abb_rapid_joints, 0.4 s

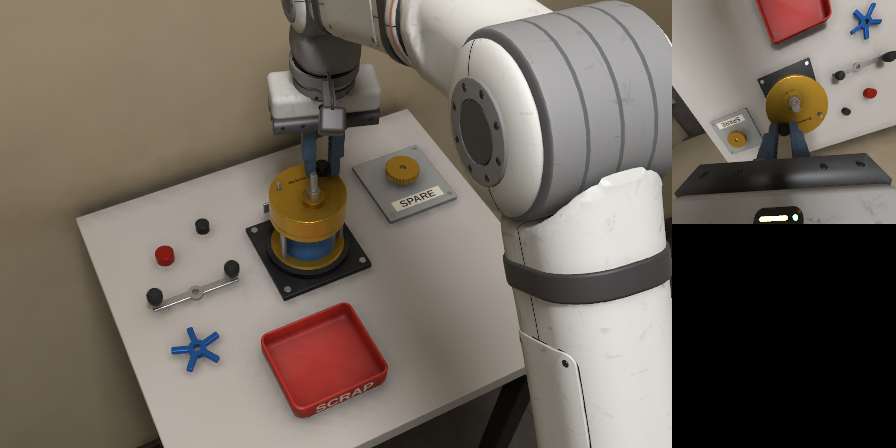R joints 5 33 86 0 61 -170, 648 -56 120, 0 0 -100, 27 96 0, 16. Torso joints 368. Camera 92 220 763, 56 -30 -77, -44 -90 3
MoveAbsJ [5.5,33.3,86.2,0.1,60.8,-169.8], vmax, fine, tool0;
g_MoveTo 15.8;
Set_torso [368.0];

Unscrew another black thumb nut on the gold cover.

MoveAbsJ [5.4,33.4,85.9,0.0,60.9,-170.7], vmax, fine, tool0;
g_MoveTo 30.8;
